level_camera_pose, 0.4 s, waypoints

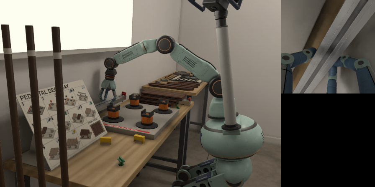R -196 422 1589, -11 99 4, -92 -12 37, 28, tips 0 -34 147, 6 15 140, -6 15 140. Base. Camera 499, 1 22 98, 100 -5 0
R451605647489599504408488537028t500500500i500500500m500500500 B500500500

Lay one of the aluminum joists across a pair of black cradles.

R463585642484598506406483531014t500541479i481478480m518478481
